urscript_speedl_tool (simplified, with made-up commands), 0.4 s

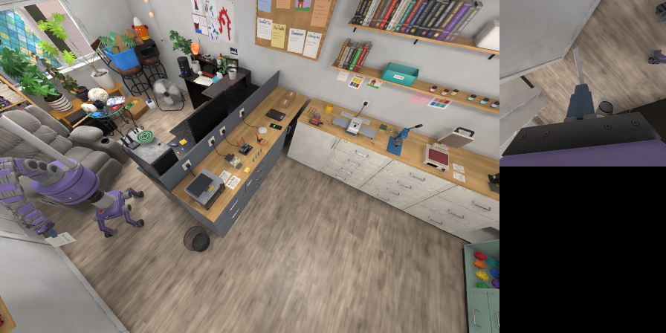R -1482 1350 279, 16 90 -41, -30 44 85, 0. Base. Camera 1501, 0 83 56, 100 0 0

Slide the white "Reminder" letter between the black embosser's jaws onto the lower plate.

speedl(in_tool([0.001, 0.000, 0.000, 0.00, 0.00, 0.00]), a=5)
rq_move(255)
set_base([0.157, 0.003, 0.101])
